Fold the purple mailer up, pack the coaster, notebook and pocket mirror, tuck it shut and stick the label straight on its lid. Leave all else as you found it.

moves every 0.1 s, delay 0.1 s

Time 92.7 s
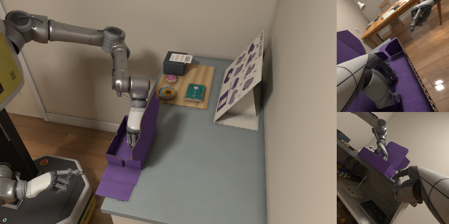C543 R408728398567572517570431518000t527586602i531618631m506544570r490541564e271714381 L465717446500600500509500600030t515473634i526426635m507428634r489456568e435660550

Lt500494499r500499497
hold
Lt500494499r500499497
hold
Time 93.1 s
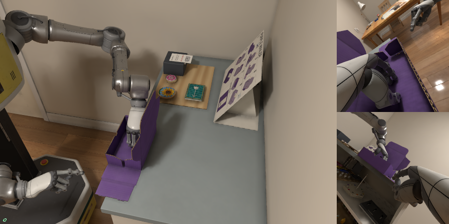C543 R408728398567572517570431518000t527586602i531618631m506544570r490541564e271714381 L465717446500600500509500600030t515473634i526426635m507429634r489455564e435660550

Rt499496504m500499500
Rt495479521i498498502m500497514r500500501
Rt489452532i496496503m500516548r500501503
Rt485426528i496494503m501547561r500501505
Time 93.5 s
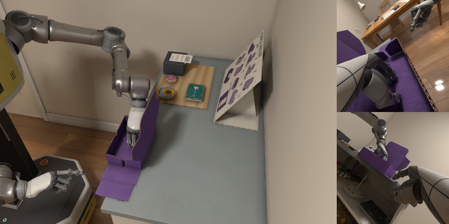C543 R408728398567572517570431518000t524574616i529618632m505540578r490541564e271714381 L465717446500600500509500600030t515473633i526426635m507429634r489455562e435660550

Rt488432512i497495502m501568546r500502506
Rt492451498m501553517
Rm501527501r500501503
hold
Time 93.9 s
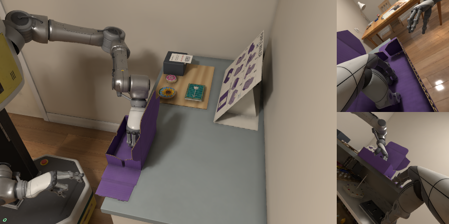C543 R408728398567572517570431518098t510496635i526613635m506607636r490543570e271714381 L465717446500600500509500600030t515473633i526426635m507429634r489455562e435660550

R501500500
R505505496501499500500m500501500
R510512491
R518519485500498500500 L499508501500500500500
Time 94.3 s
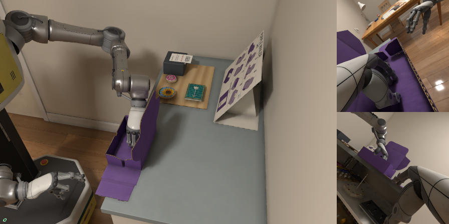C543 R410729397567572518569430519104t509490633i526612635m507612635r490543571e272714380 L465717446500600500509500600030t515473633i526426635m507429634r489455562e435660550

R525522483
R529516485500498500500
R529508489i500499500m500499500 L499508501
R525496492499500501500
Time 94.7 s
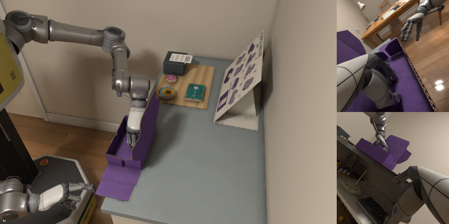C543 R420737391567572520569430520104t509490633i526612635m507613635r490543571e281714370 L465717446500600500509500600030t515473633i526426635m507429634r489455562e435660550

R519487494499501502500t500502500m500499500
R511478495498500504500i500499500m500498500
R505471496498498506500t500503500i500498500
R503468497498496507500i500497500
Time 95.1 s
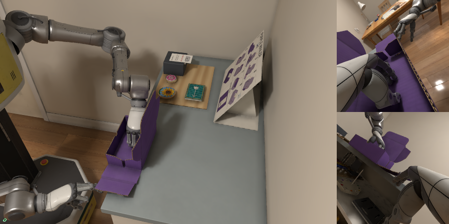C543 R426731389564575519572434522102t509492633i526610635m507610635r490543571e290715367 L465717445500600500509500600029t515473633i525426635m507429634r489455562e435660550

R504468499497494508500t500507501i500496501m499497500r500500499e520487470
R506470500497492508500t500516502i500492501m499493500r500500497e525481462
R507471501497490508500t501523502i499489502m499489500r500500497e529473455
R508473502497488508500t501523500i499488501m500489500r500500497e531466451
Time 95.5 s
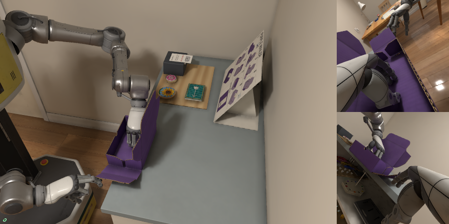C543 R428719388553582521576442531083t511504635i525603636m506603635r490543569e297710355 L465717445500600500509500600029t515473633i525426635m507429634r489455562e435660550

R508474503496487508500t500520498i500488500m500489499r500500497
R509475504496486507500t498488498i501502498m501502500r500500499
R510476506496486507500t498489499i501498498m501499500r500500504
R513476508496485506500t498487499i500503499m501504500
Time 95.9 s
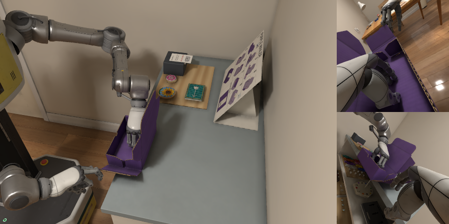C543 R431709389540588525574452547063t513515634i525594636m507594635r490543567e310695337 L465717445500600500509500600029t515473633i525426635m507429634r489455562e435660550

R515477510496485506500t500497500i500501500m500499500
R517478512496484506500i500502500
R518479513495484506500t500502500i500499500
R518481515496483504500t500501500i500501500
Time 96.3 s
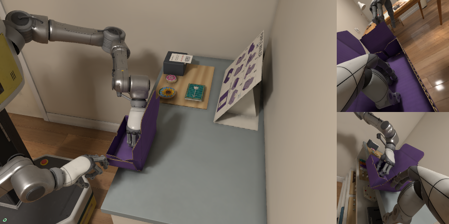C543 R437701394527593526566462565069t512508634i525593635m507594635r490543571e328678325 L465717445500600500509500600029t515473633i525426635m507429634r489455562e435660550

R518484518497482503500t500507500i500498500m500497500r500500499
R519486522498481502500t501516499i500495500m500494499r500500497
R520488525498481501500t502524497i500490499m500491498
R519492524499481501500t501519497i500490499m500492499r500500497 Lt500495500r500499499
